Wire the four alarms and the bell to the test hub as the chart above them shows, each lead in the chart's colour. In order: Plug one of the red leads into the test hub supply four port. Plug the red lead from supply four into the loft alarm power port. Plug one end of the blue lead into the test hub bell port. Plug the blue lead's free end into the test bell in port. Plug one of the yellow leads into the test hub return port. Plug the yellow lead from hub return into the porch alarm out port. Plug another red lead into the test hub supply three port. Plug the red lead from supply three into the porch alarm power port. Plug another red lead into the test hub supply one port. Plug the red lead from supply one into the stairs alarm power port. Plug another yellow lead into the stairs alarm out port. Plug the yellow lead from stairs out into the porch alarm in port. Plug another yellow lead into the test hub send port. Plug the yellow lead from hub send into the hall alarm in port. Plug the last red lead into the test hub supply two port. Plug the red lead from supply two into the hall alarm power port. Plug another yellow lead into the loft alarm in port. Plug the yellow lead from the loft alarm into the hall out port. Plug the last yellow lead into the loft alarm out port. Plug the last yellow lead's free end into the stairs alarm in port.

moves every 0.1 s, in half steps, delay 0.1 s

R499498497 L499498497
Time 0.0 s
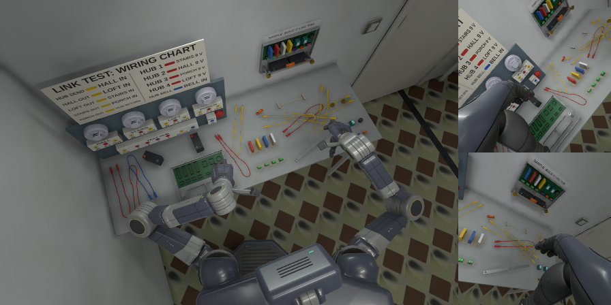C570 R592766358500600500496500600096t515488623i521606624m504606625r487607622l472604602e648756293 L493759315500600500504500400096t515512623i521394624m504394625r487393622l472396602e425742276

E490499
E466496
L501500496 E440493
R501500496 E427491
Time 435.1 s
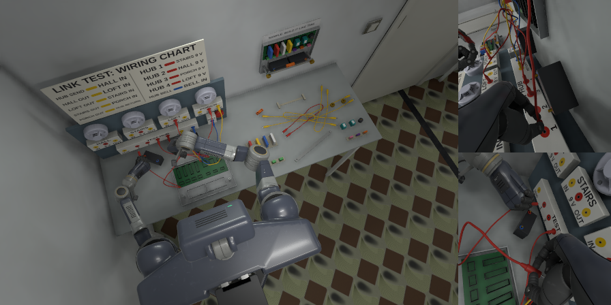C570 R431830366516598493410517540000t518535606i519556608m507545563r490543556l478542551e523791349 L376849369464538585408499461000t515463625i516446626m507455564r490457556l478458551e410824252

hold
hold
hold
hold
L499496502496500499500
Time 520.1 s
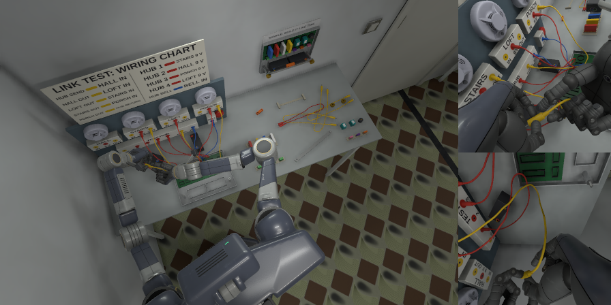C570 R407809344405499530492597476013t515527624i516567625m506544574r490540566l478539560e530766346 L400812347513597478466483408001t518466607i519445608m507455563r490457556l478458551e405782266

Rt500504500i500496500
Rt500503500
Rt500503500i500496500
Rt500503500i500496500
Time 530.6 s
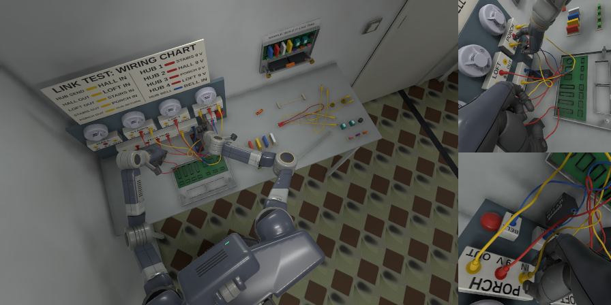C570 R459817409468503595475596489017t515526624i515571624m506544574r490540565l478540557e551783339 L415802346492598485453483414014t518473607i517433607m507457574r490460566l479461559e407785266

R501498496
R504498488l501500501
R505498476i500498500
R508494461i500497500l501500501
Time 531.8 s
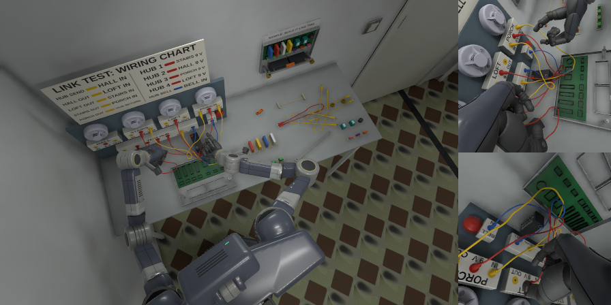C570 R467811380443501582479597484016t515525624i515569625m506543574r490540566l479540559e571782330 L415802346492598485453483414014t518473607i517433607m507457574r490460566l479461559e407785266

R517494473502470501500
R506496485500484500500
hold
hold
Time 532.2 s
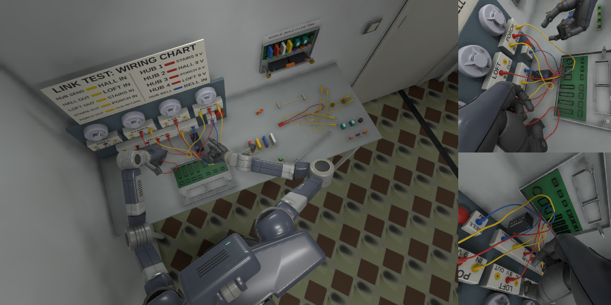C570 R470811374429500570481596481016t515525624i515569625m506543574r490540566l479540559e582770326 L415802346492598485453483414014t518473607i517433607m507457574r490460566l479461559e407785266

hold
hold
hold
Rt500496501i500505501
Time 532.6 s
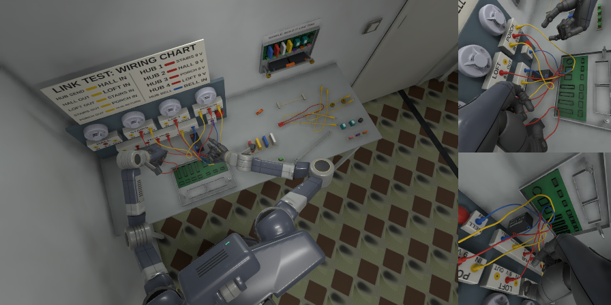C570 R470811375429500570481596481016t515525624i515569625m506543574r490540566l479540559e582770326 L415802346492598485453483414014t518473607i517433607m507457574r490460566l479461559e407785266

Rt499485502i499517502
Rt500472501i500529500
Rt500469498i500529498
Rt500477497i501520497
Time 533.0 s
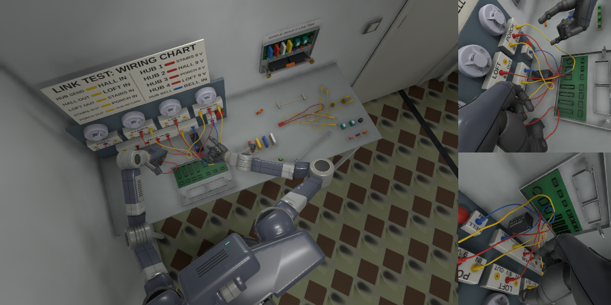C570 R470811375429500570481596481055t515500626i514597626m506544574r490540566l479540559e582770326 L415802346492598485453483414014t518473607i517433607m507457574r490460566l479461559e407785266

Rt500488497
R500498497
hold
hold
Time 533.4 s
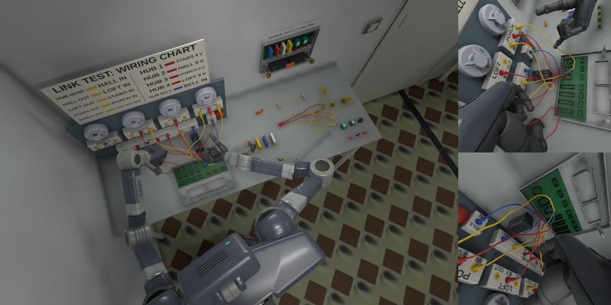C570 R470811375429500570481596481071t515488623i515604624m506544574r490540566l479540559e582769326 L415802346492598485453483414014t518473607i517433607m507457574r490460566l479461559e407785266

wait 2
Lt500501501i500498503
Lt500507510i498490512
Lt501521517i497476517
Lt501531515i498468512
Lt499530507i500474504
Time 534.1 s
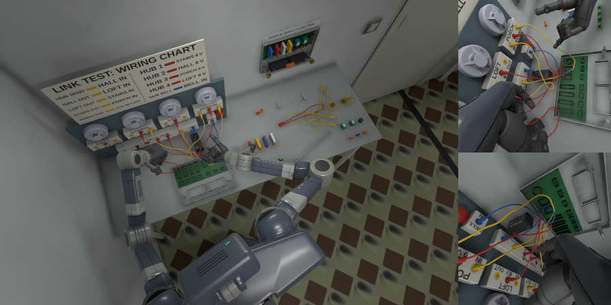C570 R470811375429500570481596481071t515488623i515604624m506544574r490540566l479540559e582769326 L415802346492598485453483414046t518493623i514408625m507457574r490460566l479461559e407785266

Lt498518500
Lt497509498i501495499
Lt498503499
hold
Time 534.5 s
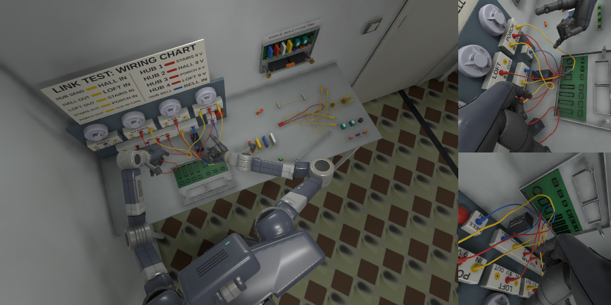C570 R470811375429500570481596481071t515488623i515604624m506544574r490540566l479540559e582769326 L415802346492598485453483414072t515512623i515394624m507457574r490460566l479461559e407785266

hold
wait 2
B499496499
B498490497
B497483495
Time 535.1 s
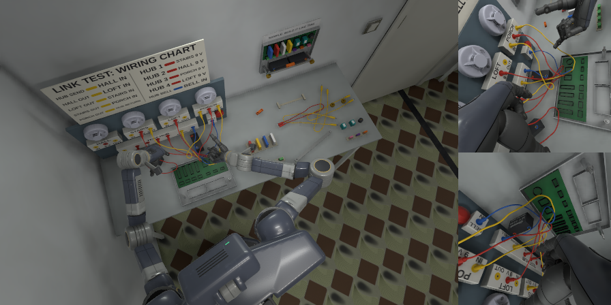C570 R471810375429500570482597481071t515488623i515604624m506544574r490540566l479540559e585769326 L417802346492599485452483414072t515512623i515394624m507457574r490460566l479461559e409785267

B496476493
B495469491
B494463489
B493459488
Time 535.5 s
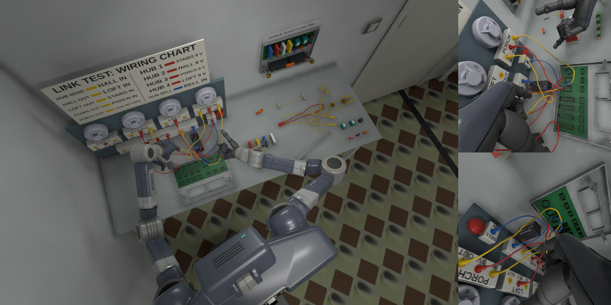C570 R488810382431500572481596482071t515488623i515604624m506544574r490540566l479540559e599770330 L433802355492599485450483415072t515512623i515394624m507457574r490460566l479461559e422785275

B493454486
B492449485
B490445484
B490443483
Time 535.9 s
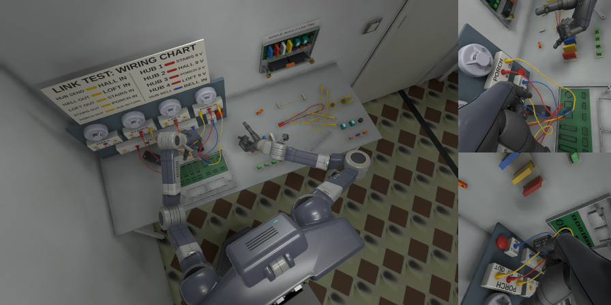C570 R515811392434500575480596483071t515488623i515604624m506544574r490540566l479540559e624769335 L459802368491599485446483418072t515512623i515394624m507457574r490460566l479461559e445785289

B490440482
B489438482
B488437481
B489437481
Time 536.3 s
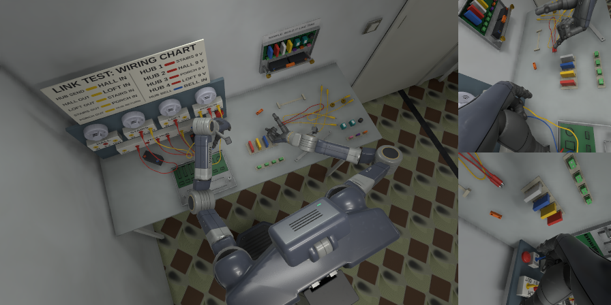C570 R545811402438500578479596484071t515488623i515604624m506544574r490540566l479540559e647769339 L488802380490598486442483420072t515512623i515394624m507457574r490460566l479461559e466785300

B489438481
B489439482
B490441483
B490443483
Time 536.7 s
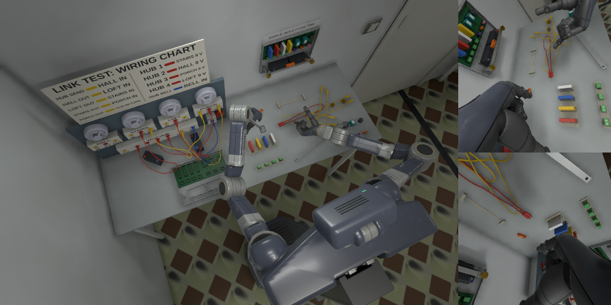C570 R585811412443500582478596485071t515488623i515604624m506544574r490540566l479540559e686769343 L526802394489598487437483424072t515512623i515394624m507457574r490460566l479461559e503785317

B491447484
B492451486
B493456487
B493460488
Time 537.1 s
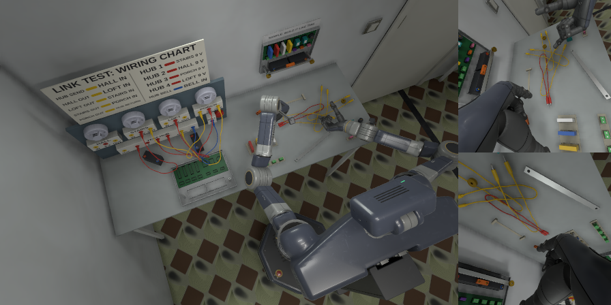C570 R611811417446500584477596486071t515488623i515604624m506544574r490540566l479540559e706770344 L552802401488598487434483427072t515512623i515394624m507457574r490460566l479461559e522785324

B494466490
B495472492
B496479493
B498485495
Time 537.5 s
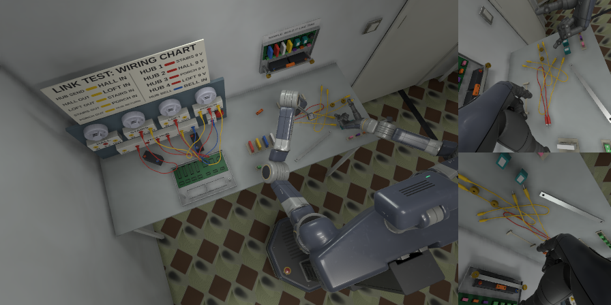C570 R631811420449500586477596487071t515488623i515604624m506544574r490540566l479540559e727770344 L571802406488598487432482429072t515512623i515394624m507457574r490460566l479461559e542785331

B499492498
hold
hold
hold
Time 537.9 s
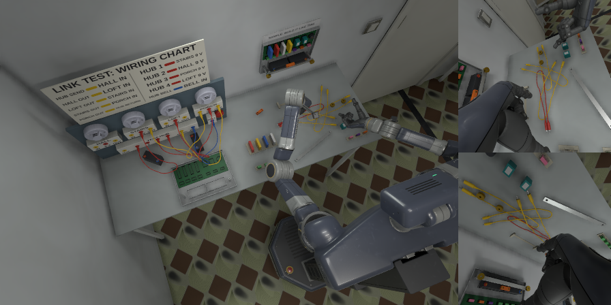C570 R633811421450500586477596487071t515488623i515604624m506544574r490540566l479540559e729770344 L573802407488598487432483429072t515512623i515394624m507457574r490460566l479461559e544785332

hold
hold
hold
hold
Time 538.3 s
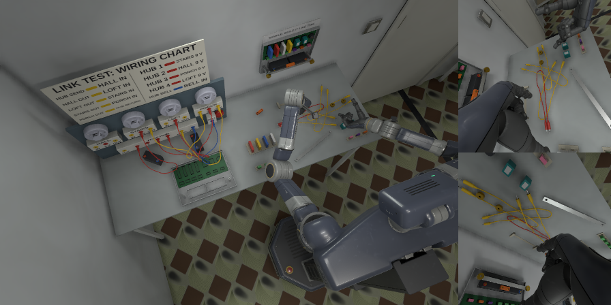C570 R633811421450500586477596487071t515488623i515604624m506544574r490540566l479540559e729769344 L573802407488598487432483429072t515512623i515394624m507457574r490460566l479461559e544785332

hold
hold
hold
hold
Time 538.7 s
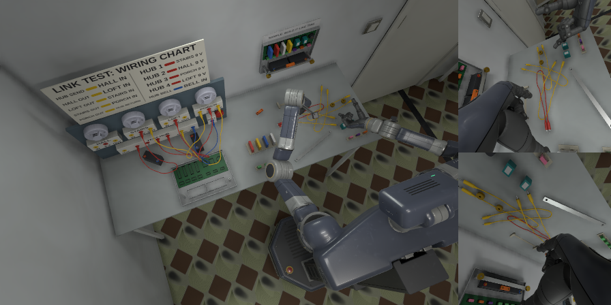C570 R633811421450500586477596487071t515488623i515604624m506544574r490540566l479540559e729769344 L573802407488598487432483429072t515512623i515394624m507457574r490460566l479461559e544785332

hold
hold
hold
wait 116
R499502497498506506500t500513501i500492501 L500498496504506506500t500492502i500508502
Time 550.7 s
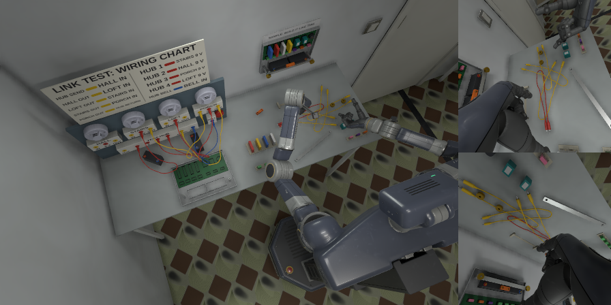C570 R633811421450500586477596487071t515488623i515604624m506544574r490540566l479540559e729769344 L573802407488598487432483429072t515512623i515394624m507457574r490460566l479461559e544785332

R498506499497514514500t500516500i500488501 L501498496508514514500t500489501i500512502
R497514501495526526500t500515497i500488500 L501498496511526521500t500485501i500511501
R496518505490536537500t500511492 L501496496516538532500t500489500i500512500
R495520507488542543500t501512484i500492489 L500498496520542538500t500489500i500511500
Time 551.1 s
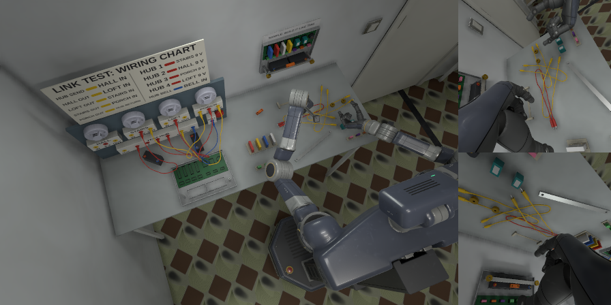C570 R633813422463497593461591487047t515505622i515590626m506544574r490540566l479540559e727781340 L573802407474597497424478439053t515499625i516406625m507457574r490460566l479461559e544785332

R495522507487546544500t501511486i501488482 L498500495522544538500t500488500i500512500
R495522507489546545500t501511490i501490484 L497500492522546538500t500488500i500512500
R495520507490544543500t501511497i501491492 L497500492521546540500t500490500i500511500
R495520509490544543500t501512499i501490498 L498500495521546540500t500491500i500512500
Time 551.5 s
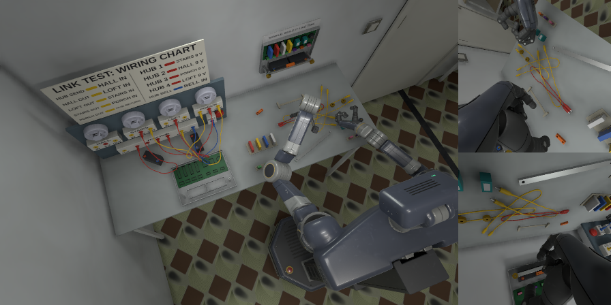C570 R634819425501500600427569501024t517521607i516576608m506544574r490540566l479540559e707815326 L572801408449581529416459465029t515484625i516423626m507457574r490460566l479461559e542787330

R495520509489544545500t501508500i501490500 L498502495519544539500t500491500i500505500
R495520509487544544500t499498499i500499499m500500499 L496502494520544538500t499500500
R496520509487544544500t499494500i500497500m499500500 L495502496522546538500t500495499i500508499m500500499
R496520509489546545500t500499500i501496500m499500500 L493502495521546540500t500497500i499503500m499500500
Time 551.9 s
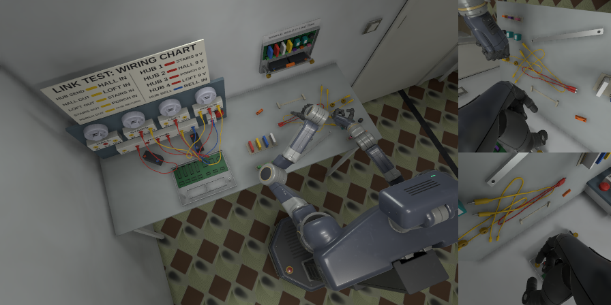C570 R635824427533516593412542524017t517524606i517569607m506544574r490540566l479540559e686827318 L571801409443557560423438485020t515478625i516430625m507457574r490460566l479461559e537790326

R498518510489546545500m500500501 L493502495521544540500t501491498i501507498m500500499l500500499e463508473
R499516513489544545500t501504500i500497500m501500500 L493502495520544538500t500499500i500498500m500500501l500500501
R501514515489544545500t500501500 L491502496520546538500l500500501
R499516515489544545500t500502499i500497499m500500499r500501499l500500499 L491502496521546540500
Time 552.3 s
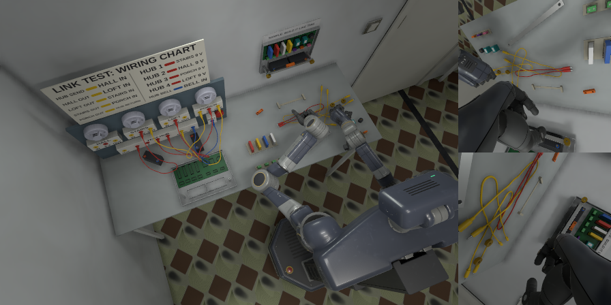C570 R636829430553539575416515552012t517527607i517565608m507543574r490540566l479540559e679827324 L570801409456529585442419498014t515474624i516433625m506457574r490460566l479461560e528792320

R499516515489544545500t500502500i500500499m499500500r500501500l500500501 L491502496521544540500
R501516513489544545500t500501499i500499499l500499500 L490502498520542538500
R503516514489544545500t501502500i500501500m500500501r500500501l500499501 L490502498519540535500l500500499
R505516515487544544500t500501500i500501501 L494500500514530525500
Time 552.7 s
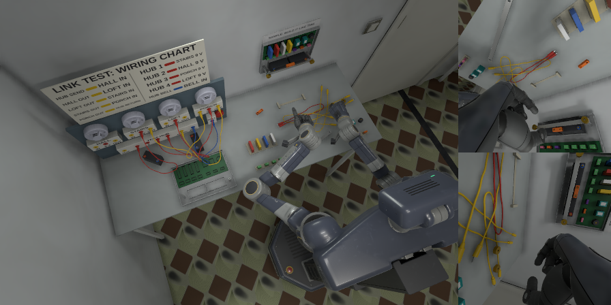C570 R636834433557564552436495577010t517528606i518564607m506543574r490541566l478539559e675825333 L569801410481505598467406499016t515475624i516432625m506457574r490460566l479461560e520794311

R507516515487544544500 L496498499509520516500
R507518515489546547500 L498498499503510508500
R508518514489546547500 L501498498
R508518514489544545500
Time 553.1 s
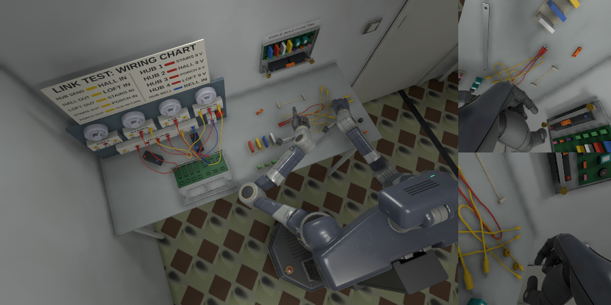C570 R637840435545586526470487595010t517529606i518565608m506543575r490540566l478539560e671822340 L568800410490500600474403498016t515475624i516432625m506457574r490460566l478461559e517793308

R510518514487544544500e489484528
R510518512487544544500e492484527
R510520512490544543500
R508526512491540540500
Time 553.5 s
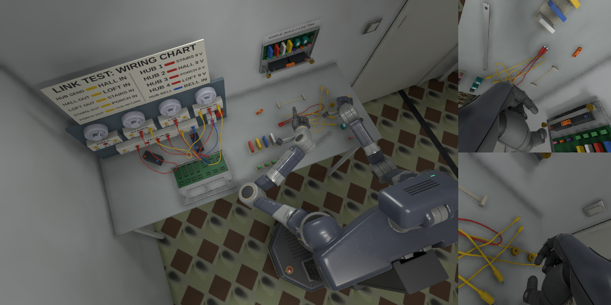C570 R638845438518598507508492599010t517529606i518565608m506543575r490540566l478539560e668819345 L568800410490500600474403498016t515475624i516432625m506457574r490460566l478461559e518793308

R509532510492534533500
R507544505493522523500
R504552501498510512500
R501544498
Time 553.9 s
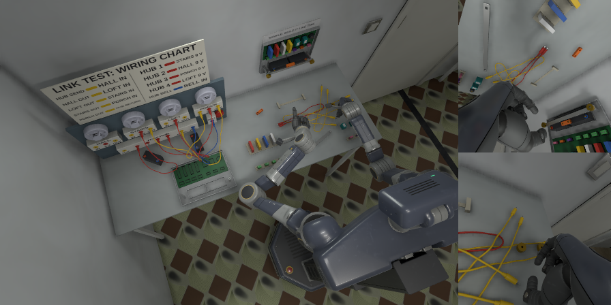C570 R639855440501600500526500596010t517529606i518565608m506543575r490540566l478539560e667819345 L568800410490500600474404498016t515475624i516432625m506457574r490460566l478461559e518793308

R501528496
R501514496500500500500
hold
hold
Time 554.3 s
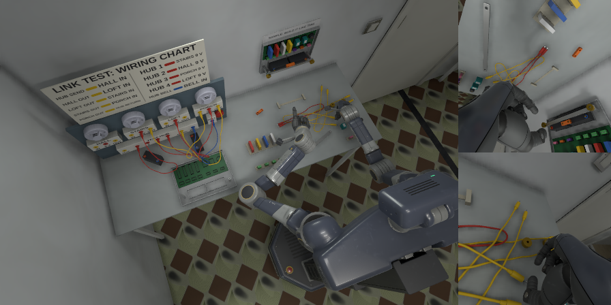C570 R639859439500600500527500596010t517529606i518565608m506543575r490540566l478539560e667820344 L568800410490500600474404498016t515475624i516432625m506457574r490460566l478461559e518793308

hold
hold
hold
R500496500
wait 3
R499510497
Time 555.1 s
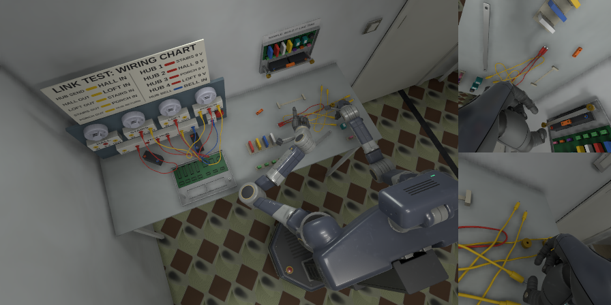C570 R639859440500600500527500596010t517529606i518565608m506543575r490540566l478539560e667819344 L568800410490500600474404498016t515475624i516432625m506457574r490460566l478461559e518793308

R496524499
R493534497
R493536497
R497534497
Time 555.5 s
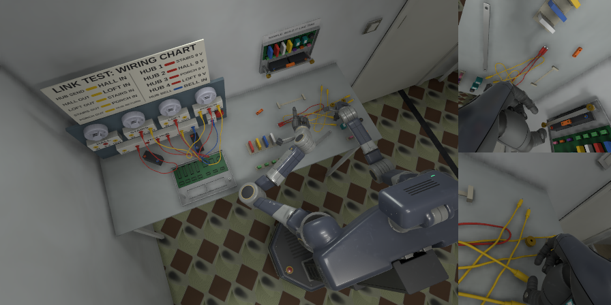C570 R638865440500600500527500596010t517529606i518565608m506543575r490540566l478539560e666820343 L568800410490500600474404498016t515475624i516432625m506457574r490460566l478461559e518793308

R501530498
R501522498502500501500
R501512498
R501504498
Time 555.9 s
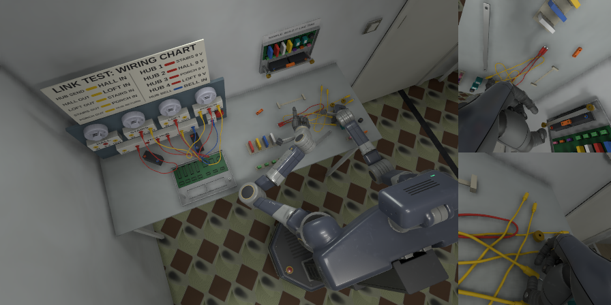C570 R637871440500600500527500596010t517529606i518565608m506543575r490540566l478539560e666820343 L568800410490500600474404498016t515475624i516432625m506457574r490460566l478461559e518793308

hold
R499500497
hold
hold
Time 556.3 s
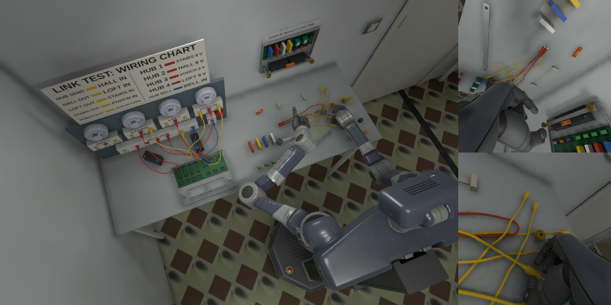C570 R637871440500600500527500596010t517529606i518565608m506543575r490540566l478539560e666820343 L568800410490500600474404498016t515475624i516432625m506457574r490460566l478461559e518793308

R501498498
Rt500504500i500496500
Rt500505500i500495500
Ri500495500
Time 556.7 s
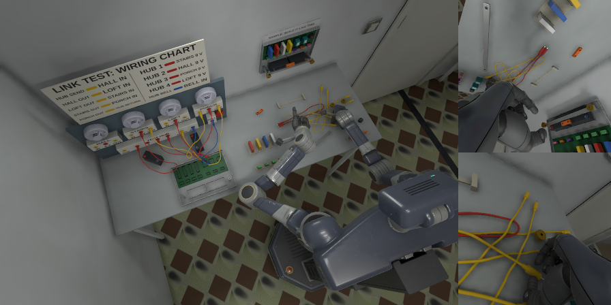C570 R637871440500600500527500596007t517531606i518563608m506543575r490540566l478539560e666820343 L568800410490500600474404498016t515475624i516432625m506457574r490460566l478461559e518793308

Ri501495500
Ri501495500
Rt500501500i501495500
Rt500500499i500498498m500500499
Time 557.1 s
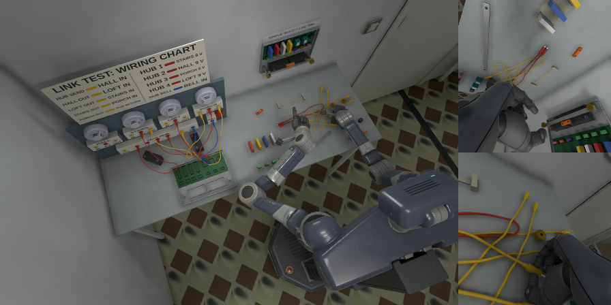C570 R637871440500600500527500596002t517534606i519558608m506543575r490540566l478539560e666820343 L568800410490500600474404498016t515475624i516432625m506457574r490460566l478461559e518793308

Rt501506496i501494495m500500497r500500497l501501498
Rt502511494i502490493
Rt502512494i502490494m500500497r500500497l501501497
Rt501512495i502488494m500500497r500500497l501500497
